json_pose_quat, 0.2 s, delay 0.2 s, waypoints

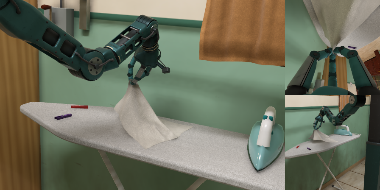R 660 -102 1045, 12 49 -86, -85 50 17, 0, tips 0 -6 153, 10 6 152, -5 3 154. Camera -460 -646 1321, 88 40 -26, 42 -90 6
{"arm": {"position": [0.660, -0.102, 1.045], "rotation": [0.177, -0.458, 0.849, 0.196], "gripper": 0.000, "thumb": [0.000, -0.006, 0.153], "index": [0.010, 0.006, 0.152], "middle": [-0.005, 0.003, 0.154]}}

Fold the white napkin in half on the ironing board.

{"arm": {"position": [0.666, -0.110, 1.059], "rotation": [0.177, -0.458, 0.849, 0.195], "gripper": 0.041, "thumb": [0.000, 0.023, 0.133], "index": [-0.024, -0.014, 0.124], "middle": [0.031, -0.019, 0.119]}}
